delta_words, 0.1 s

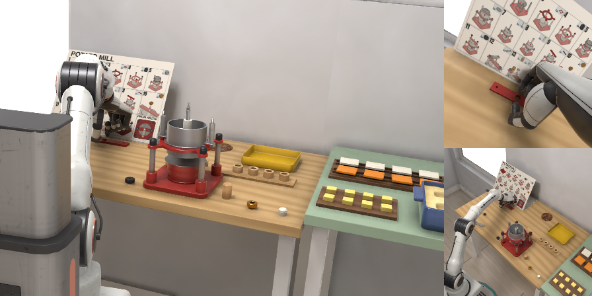R -358 586 1865, -11 99 11, 29 -8 95, 23, tips 24 35 154, 24 98 157, 9 62 106, -14 57 94, -30 55 84. Base. Camera 596, 2 30 95, 100 -8 0

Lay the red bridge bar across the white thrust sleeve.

R down 5 tipaway 0 open 1t500500500i500500500m500500500r500500501l500500500
